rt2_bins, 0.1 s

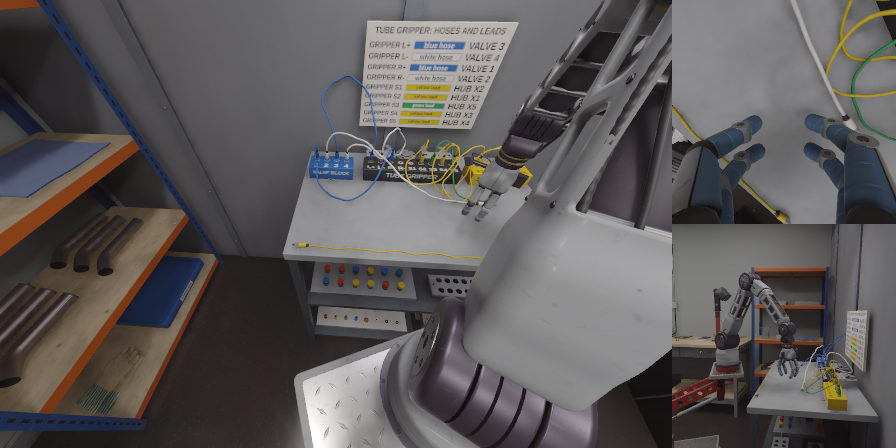R 609 -355 62, 4 1 -100, 53 -85 1, 47, tips 19 -31 146, 18 31 147, -18 31 146, -18 -31 147. Camera 287 166 500, 64 -20 -74, -30 -95 0

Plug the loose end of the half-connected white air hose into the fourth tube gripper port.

0 136 118 133 128 129 147 180 128 130 128 128 127 128 128 126 128 128 129 128
